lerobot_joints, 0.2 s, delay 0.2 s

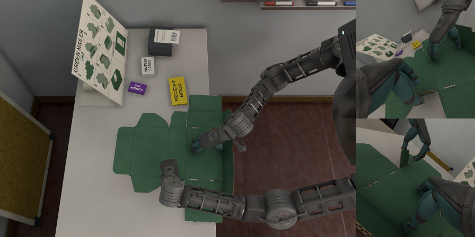R joints 37 9 -51 100 7 -89 47, 542 24 796, 2 0 -100, 99 10 2, 87, tips 15 -4 124, 21 97 125, 5 98 125, -12 99 121. L joints 62 13 -31 43 73 -86 -68, 681 135 837, -3 -9 -100, -16 98 -8, 31, tips 15 -11 124, 21 -57 126, 4 -57 125, -12 -54 122. Torso joints 247. Base. Camera 662 544 2147, 0 -44 -90, -100 0 0
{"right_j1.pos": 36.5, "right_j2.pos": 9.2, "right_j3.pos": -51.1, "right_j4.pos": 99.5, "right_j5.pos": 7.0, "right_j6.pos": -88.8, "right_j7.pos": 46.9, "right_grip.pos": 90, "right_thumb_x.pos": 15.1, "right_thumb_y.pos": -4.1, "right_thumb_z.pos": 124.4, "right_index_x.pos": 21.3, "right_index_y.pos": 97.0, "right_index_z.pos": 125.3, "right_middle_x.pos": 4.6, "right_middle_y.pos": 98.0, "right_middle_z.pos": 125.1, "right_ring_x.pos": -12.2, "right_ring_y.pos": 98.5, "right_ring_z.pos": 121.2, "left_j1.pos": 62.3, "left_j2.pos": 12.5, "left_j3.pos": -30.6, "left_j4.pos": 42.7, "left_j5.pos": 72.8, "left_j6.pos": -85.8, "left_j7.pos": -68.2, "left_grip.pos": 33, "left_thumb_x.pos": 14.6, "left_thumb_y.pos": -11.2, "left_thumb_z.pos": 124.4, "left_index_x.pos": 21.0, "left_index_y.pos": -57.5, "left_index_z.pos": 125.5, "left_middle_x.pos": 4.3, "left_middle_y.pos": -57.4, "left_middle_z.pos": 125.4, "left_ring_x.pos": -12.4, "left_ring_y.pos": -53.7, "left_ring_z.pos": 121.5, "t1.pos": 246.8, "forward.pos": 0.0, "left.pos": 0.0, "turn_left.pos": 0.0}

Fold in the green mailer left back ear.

{"right_j1.pos": 36.0, "right_j2.pos": 9.2, "right_j3.pos": -51.0, "right_j4.pos": 98.4, "right_j5.pos": 7.9, "right_j6.pos": -88.4, "right_j7.pos": 46.6, "right_grip.pos": 72, "right_thumb_x.pos": 18.6, "right_thumb_y.pos": 4.1, "right_thumb_z.pos": 125.6, "right_index_x.pos": 21.2, "right_index_y.pos": 97.0, "right_index_z.pos": 125.3, "right_middle_x.pos": 4.4, "right_middle_y.pos": 96.6, "right_middle_z.pos": 125.9, "right_ring_x.pos": -12.3, "right_ring_y.pos": 98.3, "right_ring_z.pos": 121.2, "left_j1.pos": 67.2, "left_j2.pos": 9.7, "left_j3.pos": -35.3, "left_j4.pos": 36.3, "left_j5.pos": 68.2, "left_j6.pos": -88.6, "left_j7.pos": -66.0, "left_grip.pos": 18, "left_thumb_x.pos": 15.6, "left_thumb_y.pos": -23.5, "left_thumb_z.pos": 123.4, "left_index_x.pos": 21.1, "left_index_y.pos": -51.5, "left_index_z.pos": 123.7, "left_middle_x.pos": 4.3, "left_middle_y.pos": -53.3, "left_middle_z.pos": 124.5, "left_ring_x.pos": -12.4, "left_ring_y.pos": -49.6, "left_ring_z.pos": 121.8, "t1.pos": 246.1, "forward.pos": 0.1, "left.pos": 0.0, "turn_left.pos": 0.0}
